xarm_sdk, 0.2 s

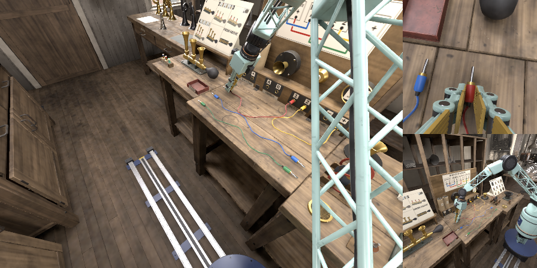R 929 405 43, 17 31 -94, 87 -50 0, 15. Camera 53 239 603, 61 25 -75, 37 -93 0
arm.set_servo_cartesian([928.8, 405.0, 43.2, -179.9, -20.6, 60.1])
arm.set_gripper_position(74)

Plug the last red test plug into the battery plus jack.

arm.set_servo_cartesian([931.0, 402.0, 69.2, -179.8, -20.4, 52.7])
arm.set_gripper_position(0)
